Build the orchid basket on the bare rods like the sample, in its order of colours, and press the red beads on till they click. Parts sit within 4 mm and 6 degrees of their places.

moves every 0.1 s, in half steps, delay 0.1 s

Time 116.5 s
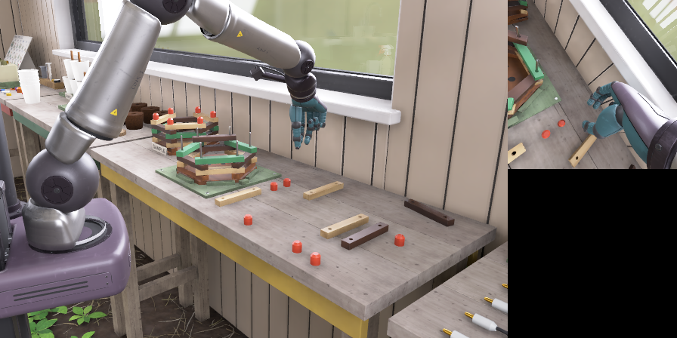C519 R537581528497600499541502591033t515523624i523571625m506571625r490540566l478539560e469496446

R600520411500532498500
R598522411500530498500
R600520411500530498500
R598520413500530498500
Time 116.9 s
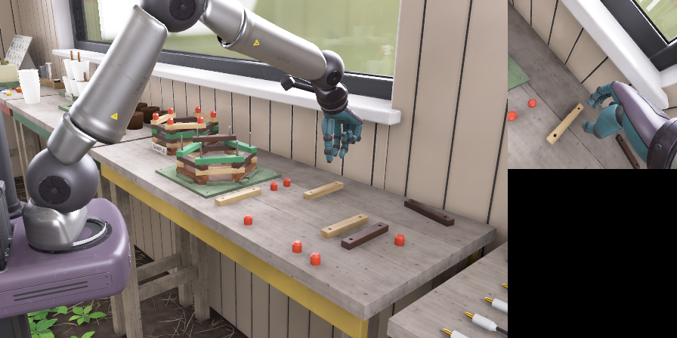C519 R555584513498600500557502582033t515523624i523571625m506571625r490540566l478539560e474499443

R600520413500532498500
R598520413500532498500
R598520413500530498500
R598520411500530498500
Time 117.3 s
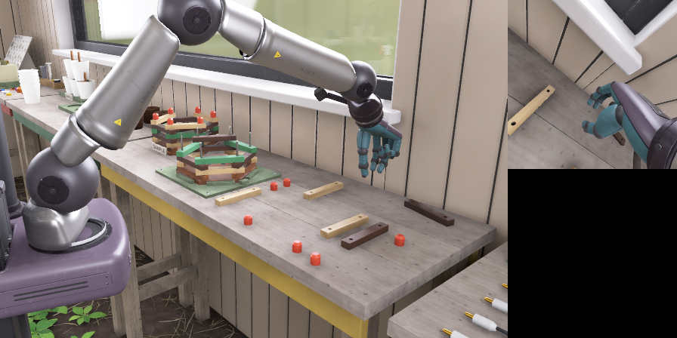C519 R573588497498600500572501569033t515523624i523571625m506571625r490540566l478539560e481505442

R600522413500530498500
R597520415500530498500
R591520420500528498500
R574514435500524496500
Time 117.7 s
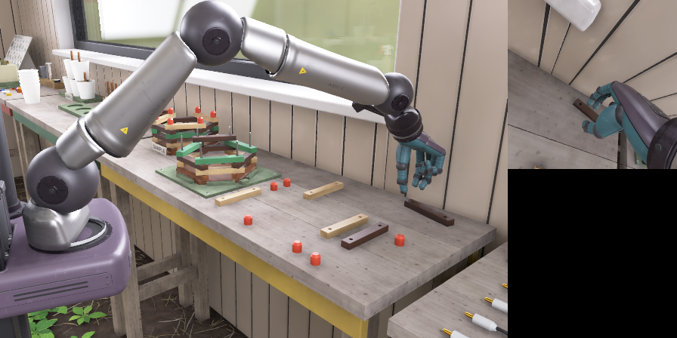C519 R591592482499600500584501555033t515523624i523571625m506571625r490540566l478539560e490513441

R555510450500518498500
R530504472500510498500
hold
hold
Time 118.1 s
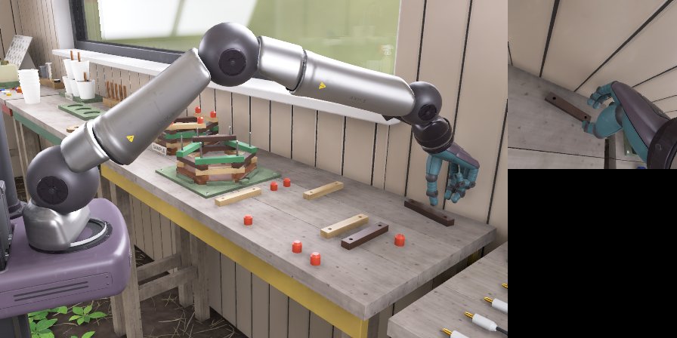C519 R603595473499600500590500544033t515523624i523571625m506571625r490540566l478539560e495520441

hold
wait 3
R498500502
hold
hold
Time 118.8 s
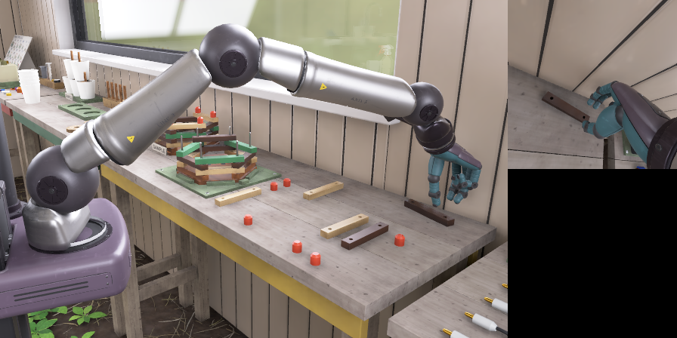C519 R603595472500600500590500544033t515523624i523571625m506571625r490540566l478539560e496520441

hold
R498516500
R496534500
R496548500
R498546498
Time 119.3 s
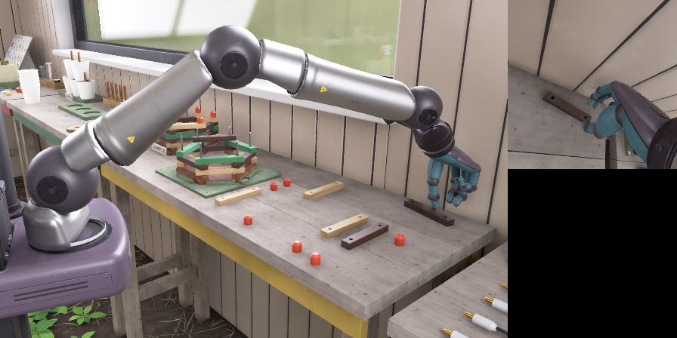C519 R603598473500600500590500544033t515523624i523571625m506571625r490540566l478539560e496521441

R498530498
hold
hold
hold
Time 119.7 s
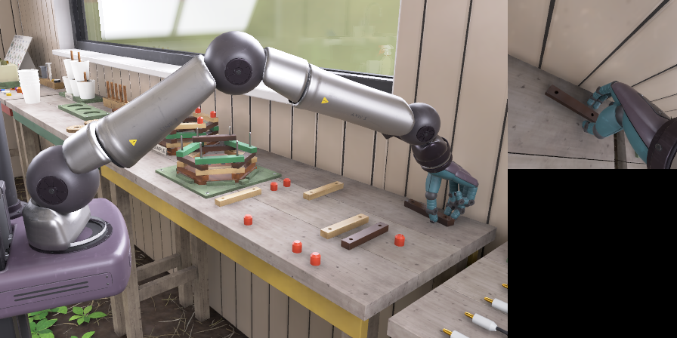C519 R603604473500600500590500544033t515523624i523571625m506571625r490540566l478539560e497523440

Rt501507500i498497500m498496501
Rt501510500i499496500m498495500
Rt501510500i499495500m498495500
Rt501511499i500495500m499494499
Rt501512498i500495499m500494499
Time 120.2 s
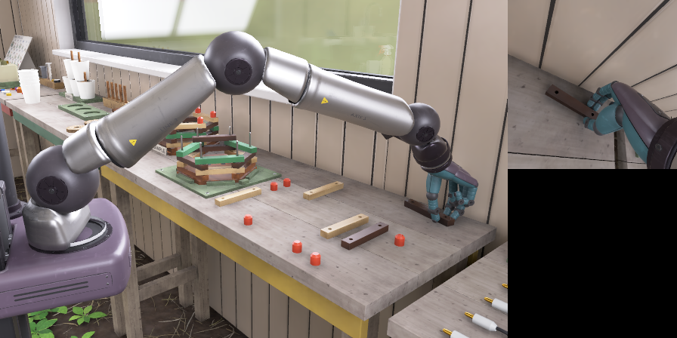C519 R603604473500600500590500544021t516531625i522567625m504567625r490540566l478539560e497523440

Rt501514497i500494499m500494498
Rt500514496i499493498m501493497
Rt499514496
Rt498515496
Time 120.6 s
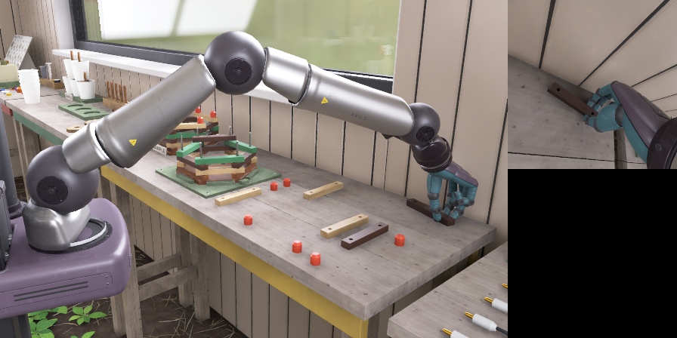C519 R603604473500600500590500544015t517535625i522566625m503565625r490540566l478539560e497523440

Ri500493498
hold
hold
R498476500
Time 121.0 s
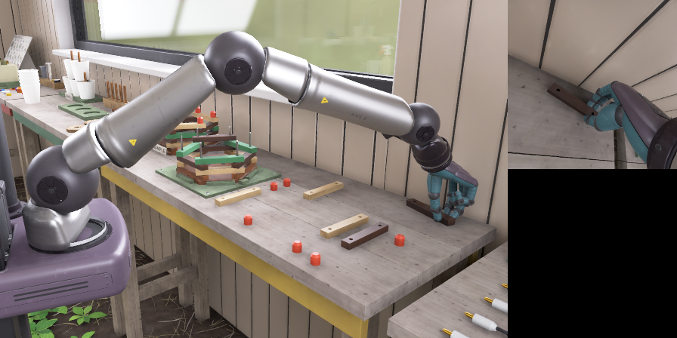C519 R603604473500600500590500544015t516535625i522566625m504565625r490540566l478539560e497523440

R494452502
R471430512500498500500
R441426524500496500500
R410434538500494500500
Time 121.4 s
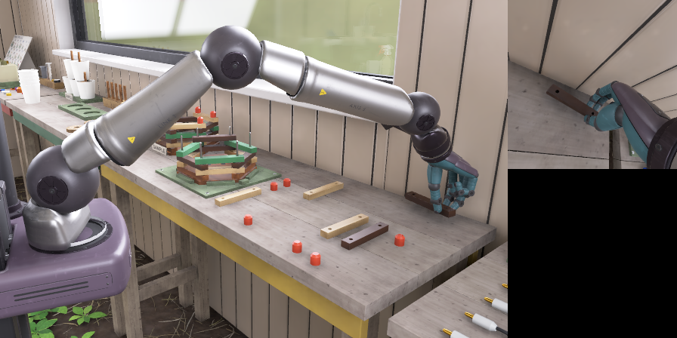C519 R602598473500600500590500544015t515535625i522565625m504565625r490540566l478539560e495520441

R393446547500492502500
R383456552
R379460552500494502500
R379460550500494502500
